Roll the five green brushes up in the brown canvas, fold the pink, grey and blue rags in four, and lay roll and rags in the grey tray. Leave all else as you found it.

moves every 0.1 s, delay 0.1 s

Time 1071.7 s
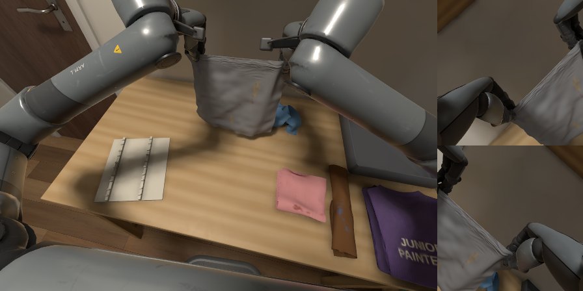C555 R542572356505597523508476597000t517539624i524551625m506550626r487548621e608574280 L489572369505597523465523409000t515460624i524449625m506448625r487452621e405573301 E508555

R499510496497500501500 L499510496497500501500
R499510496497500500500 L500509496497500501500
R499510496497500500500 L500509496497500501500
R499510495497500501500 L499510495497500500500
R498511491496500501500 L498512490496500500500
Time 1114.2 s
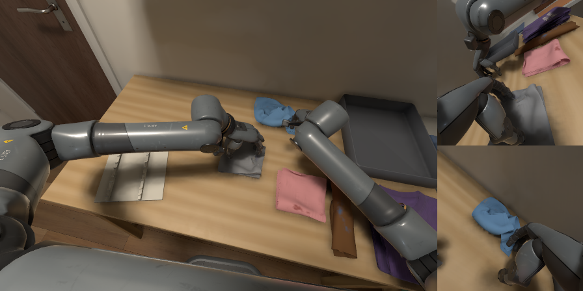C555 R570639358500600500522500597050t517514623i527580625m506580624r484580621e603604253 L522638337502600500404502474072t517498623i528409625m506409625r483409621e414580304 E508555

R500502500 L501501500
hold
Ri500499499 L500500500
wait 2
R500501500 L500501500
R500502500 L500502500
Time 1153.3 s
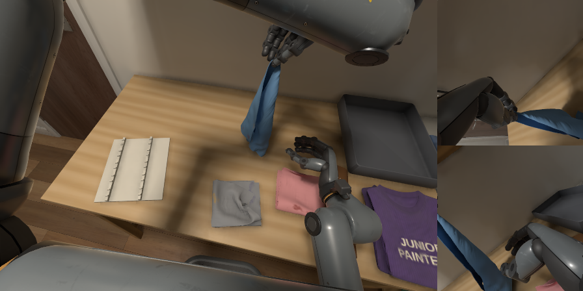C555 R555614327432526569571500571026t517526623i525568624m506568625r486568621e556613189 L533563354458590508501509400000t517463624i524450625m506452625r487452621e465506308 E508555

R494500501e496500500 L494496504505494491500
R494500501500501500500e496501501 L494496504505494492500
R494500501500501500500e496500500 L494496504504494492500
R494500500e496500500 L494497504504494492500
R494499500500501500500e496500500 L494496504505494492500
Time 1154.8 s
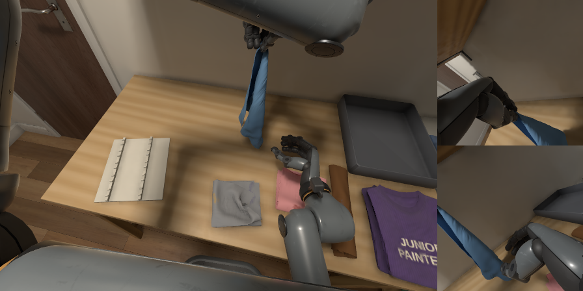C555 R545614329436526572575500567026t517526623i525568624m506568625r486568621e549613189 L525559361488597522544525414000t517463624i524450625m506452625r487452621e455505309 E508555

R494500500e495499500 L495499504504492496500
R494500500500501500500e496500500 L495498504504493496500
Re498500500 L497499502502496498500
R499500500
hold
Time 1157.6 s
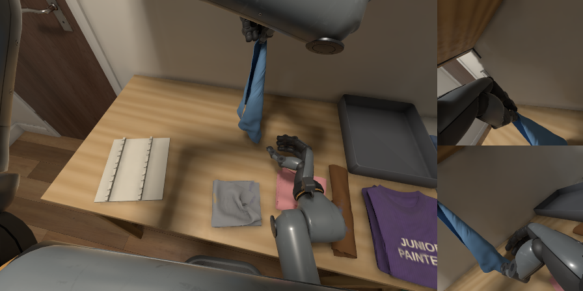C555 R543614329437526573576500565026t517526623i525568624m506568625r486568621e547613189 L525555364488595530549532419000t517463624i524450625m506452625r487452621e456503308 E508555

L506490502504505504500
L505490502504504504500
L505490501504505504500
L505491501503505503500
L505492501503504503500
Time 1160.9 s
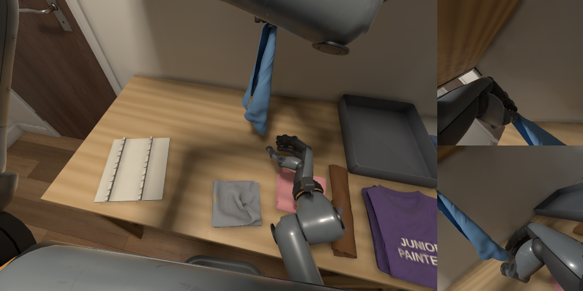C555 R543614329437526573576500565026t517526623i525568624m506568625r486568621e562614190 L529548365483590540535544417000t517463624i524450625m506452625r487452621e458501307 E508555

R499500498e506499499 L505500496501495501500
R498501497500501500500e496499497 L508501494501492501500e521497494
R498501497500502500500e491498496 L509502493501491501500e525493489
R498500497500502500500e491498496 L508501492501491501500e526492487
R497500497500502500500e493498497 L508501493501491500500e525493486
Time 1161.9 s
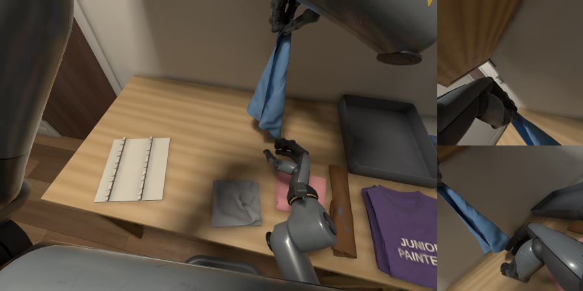C555 R541614326442526577580500561026t517526623i525568624m506568625r486568621e557612187 L537549359469588535558547433000t517463624i524450625m506452624r487452621e482498295 E508555

R497501499500502500500e494499498 L503509498498497498500
R496501499500502500500e493499498 L501513501497499497500
R495500498500502500500e493499498 L500513501497500497500e500503502
R496500498500502501500e493498498 L501513500497500497500e501501500
R497501498500502501500e493498499 L502512499496500497500e501500500
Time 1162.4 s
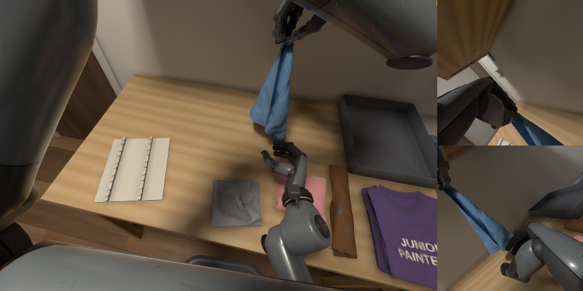C555 R539614325445526579582500557026t517526623i525568624m506568625r486568621e554611186 L538555358472591530562541433000t517463624i524450625m506453624r487452621e484501296 E508555

R496501499500502500500e494498499 L502513499496500497500e500501501
R496501499500502500500e495499499 L501513500497500497500
R496501499500502500500e497500499 L499511500497502497500
R496500500500502500500e500501500 L496504500497506498500
R496500500e502501502 L493500500497509499500
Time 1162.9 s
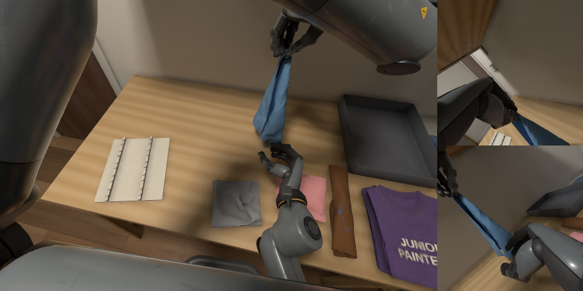C555 R537615325448526581584500554026t517526623i525568624m506568625r486568621e551611185 L538561358478594525561533428000t517463624i524450625m506452624r487452621e481500298 E508555

R496500500501501500500e504501502 L492499500498509499500
R496500501e504502502 L492499501498509499500
R497500501500501500500e505502503 L493500501497509499500
R497501500499502500500e505502503 L493500501497509499500
R496501500e505502503 L492500500497509499500
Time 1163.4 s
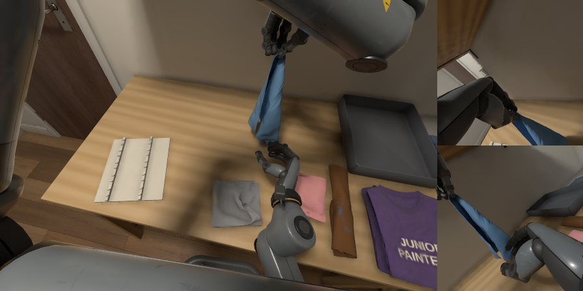C555 R536615325450526583586500551026t517526623i525568624m506568625r486568621e554612186 L535561358484596523548528417000t517463624i524450625m506452625r487452621e471496299 E508555

R496500501500501500500e506503504 L492499500497509499500e477499506
R496500501e507503504 L492499501498509498500
R496500501500501500500e507502504 L493500501498509498500
R497500501500502500500e506502504 L493500500497509499500
R497500500e506503504 L493500500497508499500
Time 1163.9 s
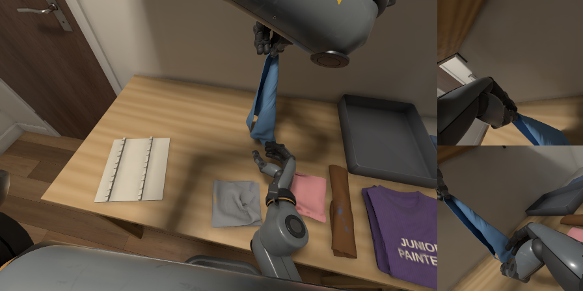C555 R534615326452526584587500549026t517526623i525568624m506568625r486568621e557613189 L531561358490597521534523409000t517463624i524450625m506452625r487452621e459495301 E508555

R497501500500501500500e507503504 L492500501497508499500
R497500501500502500500e507503505 L492499501498509499500
R496500501e507503505 L492500501498509499500
R496501500500501500500e506503505 L493500501497509499500
R496501500500501500500e506502505 L493500500497509499500
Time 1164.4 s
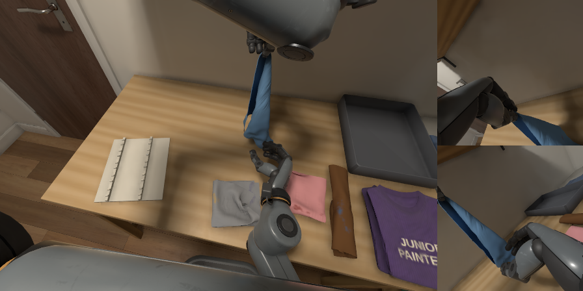C555 R532616326454526585588500547026t517526623i525568624m506568625r486568621e561614191 L527561358495598517518518403000t517463624i524450625m506452625r487452621e448495302 E508555

R497500501500502500500e504502505 L493499500498509499500
R497500501e500502504 L493499501498509499500
R497500500e498501502 L494500501498507499500
R498500500
hold
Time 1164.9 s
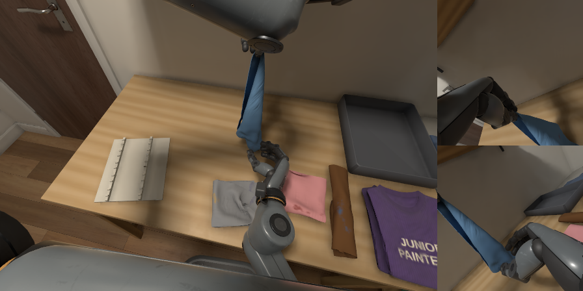C555 R531616326456526586589500545026t517526623i525568624m506568625r486568621e562615193 L524561358499599514505514401000t516463624i524450625m506452625r487452621e440496301 E508555

hold
hold
hold
hold
hold
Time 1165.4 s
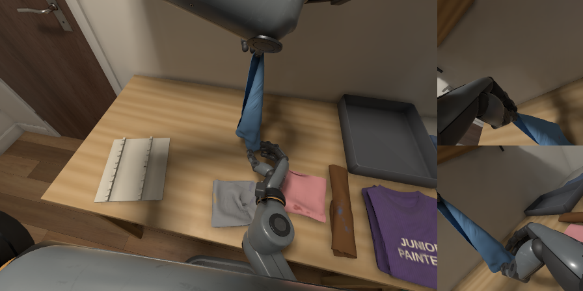C555 R531616326456526586589501546026t517526623i525568624m506568625r486568621e561615193 L524561358499599514505514401000t516463624i524450625m506452625r487452621e440496301 E508555

hold
hold
hold
hold
hold
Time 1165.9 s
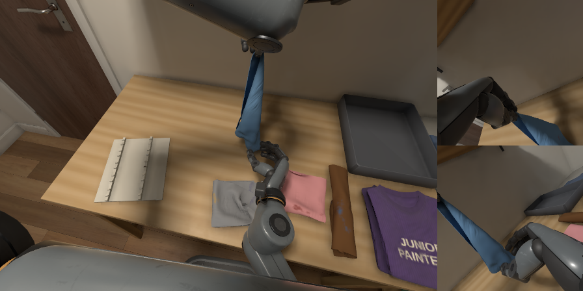C555 R531616326456526586589501546026t517526623i525568624m506568625r486568621e561615193 L524561358499599514505514401000t516463624i524450625m506452625r487452621e440495301 E508555

hold
hold
hold
hold
hold
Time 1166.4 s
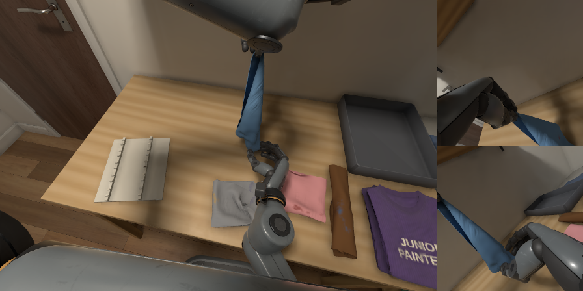C555 R530616326456526586589501546026t517526623i525568624m506568625r486568621e561615193 L524561358499599514505514401000t516463624i524450625m506452625r487452621e440495301 E508555

hold
hold
R502494501t500494500i501506500m500506500r499506500 L501496501503498500500
R504488503501499500500t500491500i501509500m500509500r499509500 L501492503506497501500
R504486503 L502490503507496501500
R504487503500499500500 L503490504508495501500
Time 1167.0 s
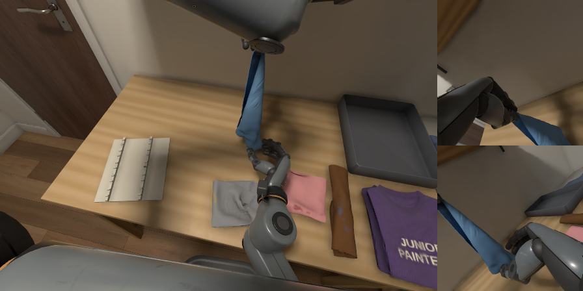C555 R532613327455525586589500546039t517520623i526575624m506575625r485575621e561616193 L524559359498598520508520402000t517463624i524450625m506452625r487452621e442494301 E508555

R504487503500498500500 L502491504508495501500
R504487503 L502492504507496502500
R504486503500499500500 L502492504507496502500
R504486504500499500500 L502491503508495501500
R504486504500499500500 L502490503508495501500
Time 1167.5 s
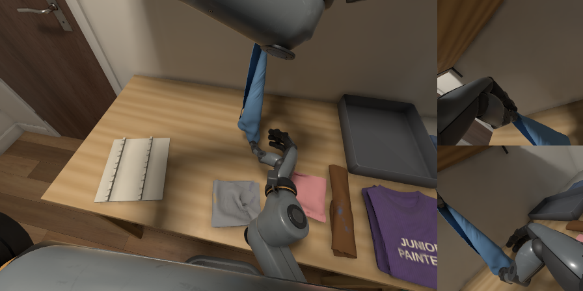C555 R534605329453525584587500549044t517517623i526577624m506577625r485577621e562617196 L525554362493594533516534407000t517463624i524450625m506452625r487452621e448493300 E508555

R504487503500499500500 L502491504507496501500
R504487503500498500500 L502492504507496501500
R504487503 L502492504507495501500
R503485505 L502495504506494501500
R501484508e501507518 L503498503503493501500
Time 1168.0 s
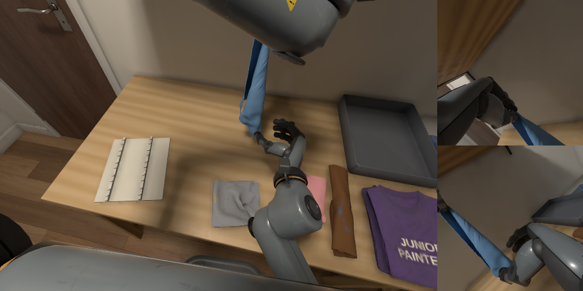C555 R536598330450526583586500551044t517517623i526577624m506577625r485577621e563619200 L526549365488589545524546415000t517463624i524450625m506452625r487452621e454492299 E508555

R500484510500501500500e508507523 L502499504502492501500e518500499
R500484510e512506526 L502500504502491501500e518501499
R500484510500501500500e507506525 L502500504502491501500e517503500
R501484509e501505523 L501501504501492501500e516504501
R500483509500501500500e505504525 L501500504501492501500
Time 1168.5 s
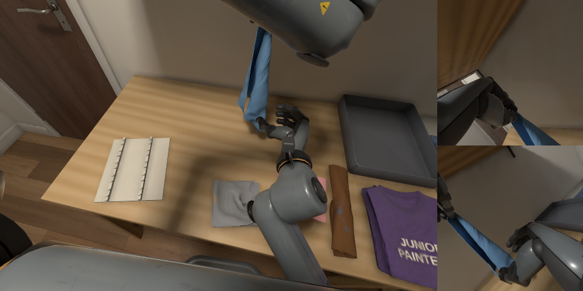C555 R535589336451526583586500550044t517517623i526577624m506577625r485577621e567622213 L527549367479586546536550421000t517463624i524450625m506452624r487452621e463493299 E508555

R500483510e510503528 L501500504502492501500
R501484510500501500500e506502526 L502500504502492501500
R501484509e500502523 L502500504502492501500
R500484509500501500500e503501525 L501500503502492501500
R500485509e509499527 L501500503502492500500
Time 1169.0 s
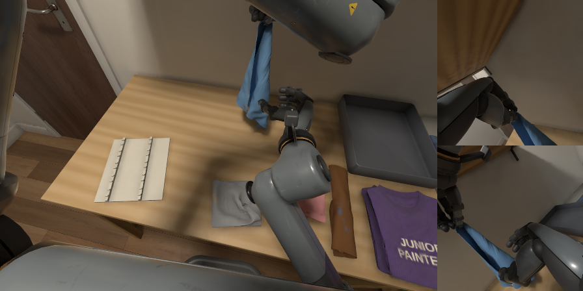C555 R536580341452526584587501549044t517517623i526577624m506577625r485577621e570623227 L527549369470584544546554429000t517463624i524450625m506452624r487452621e472497299 E508555

R500491506e508498517 L501500502501495500500
Re503499506 L501500501
R500499499
hold
hold
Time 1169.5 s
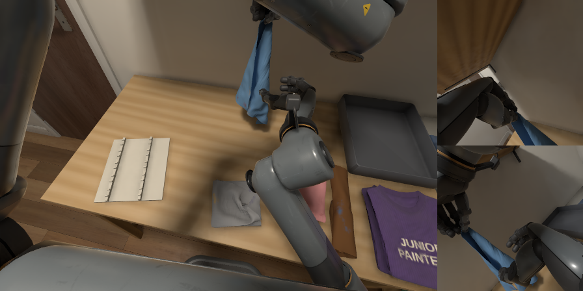C555 R536577343453526584587501549044t517517623i526577624m506577625r485577621e572623232 L528548370467584544550555433000t517463624i524450625m506452624r487452621e474498299 E508555

hold
R500500500500501500500
R500500500
hold
hold
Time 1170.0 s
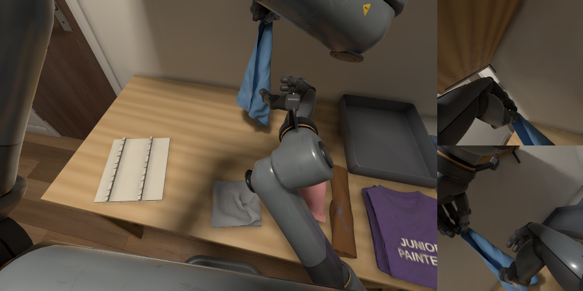C555 R536577343454526585588501548044t517517623i526577624m506577625r485577621e571623232 L528548370467584544550555433000t517463624i524450625m506452624r487452621e474498299 E508555

hold
hold
hold
hold
hold
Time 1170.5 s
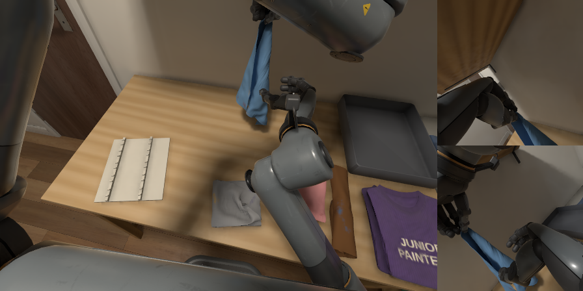C555 R536577343454526585588501548044t517517623i526577624m506577625r485577621e571623232 L528548370467584544550555433000t517463624i524450625m506452624r487452621e474498299 E508555

hold
hold
hold
hold
hold
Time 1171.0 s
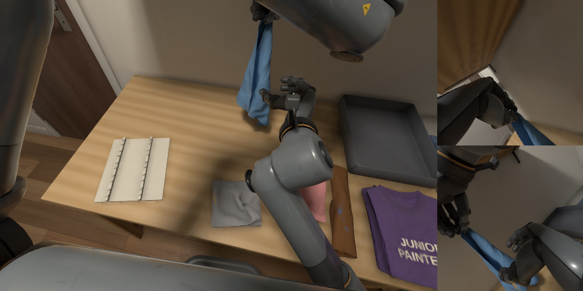C555 R536577343454526585588501548044t517517623i526577624m506577625r485577621e571623232 L528548370467584544550555433000t517463624i524450625m506452624r487452621e474498299 E508555

hold
hold
hold
hold
hold
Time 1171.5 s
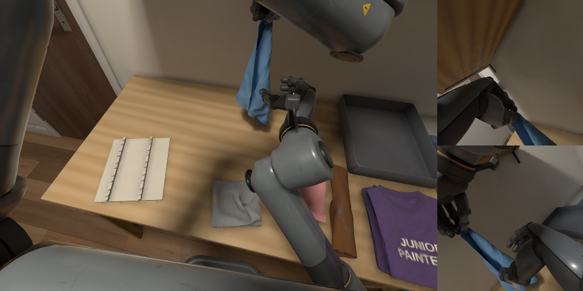C555 R536577343454526585588501548044t517517623i526577624m506577625r485577621e571623232 L528548370467584544550555433000t517463624i524450625m506452624r487452621e474498299 E508555

hold
R496502504501501500500t500504500i500496500m500496500r500496500
R493503509502501500500t500503500i500499500m500499500
R491504511502501501500t500507500i500497500m500498500e499500510
R492504510502502501500t500499500i500501500e503499512
